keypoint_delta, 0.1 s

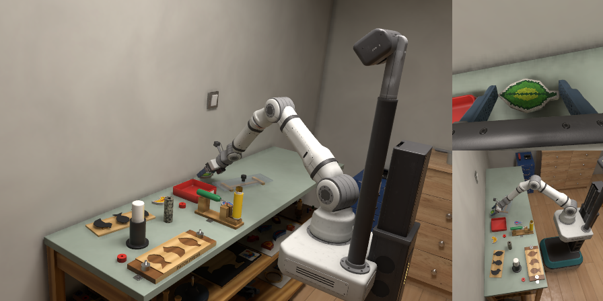R -43 711 1905, -56 69 47, 66 2 75, 90. Base. Camera 1564, 2 29 96, 100 -8 0

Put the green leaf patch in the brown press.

R490462449511508517523515491 B500500500
